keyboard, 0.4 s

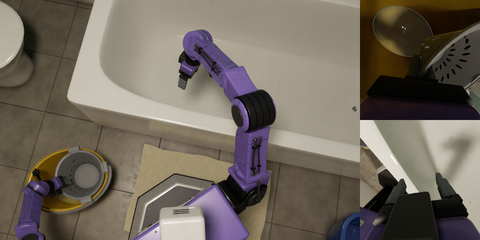R 46 1191 424, -11 98 -19, 51 22 83, 80. L -504 1607 51, 31 93 18, 79 -36 49, 14. Camera 1715, 1 98 21, 100 -1 0

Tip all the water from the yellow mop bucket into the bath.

R> a1 r1 w1 L> d8 r71 x14
